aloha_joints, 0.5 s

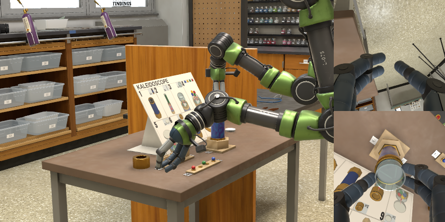R joints -21 21 101 -36 -101 -128, 580 -97 183, -1 1 -100, -70 71 1, 38, tips 0 -28 145, 12 27 147, -12 27 146. L joints 18 -22 123 -52 -61 -91, 409 423 92, 47 29 -84, -2 95 31, 14, tips 0 17 145, 12 -14 147, -12 -15 147. Torso joints 669. Base. Camera -581 1553 540, 64 -74 -19, -76 -65 -2
[0.308, -0.391, 2.150, -0.903, -1.061, -1.582, 0.11, 0.000, 0.017, 0.145, 0.012, -0.014, 0.147, -0.012, -0.015, 0.147, -0.365, 0.374, 1.763, -0.634, -1.767, -2.233, 0.30, 0.000, -0.028, 0.145, 0.012, 0.027, 0.147, -0.012, 0.027, 0.146, 0.669, 0.000, 0.000, 0.000]

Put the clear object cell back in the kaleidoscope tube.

[0.307, -0.390, 2.149, -0.904, -1.062, -1.582, 0.11, 0.000, 0.016, 0.145, 0.012, -0.015, 0.146, -0.012, -0.015, 0.146, -0.363, 0.371, 1.753, -0.632, -1.756, -2.227, 0.18, 0.000, -0.015, 0.141, 0.012, 0.016, 0.144, -0.012, 0.016, 0.143, 0.669, 0.000, 0.000, 0.000]
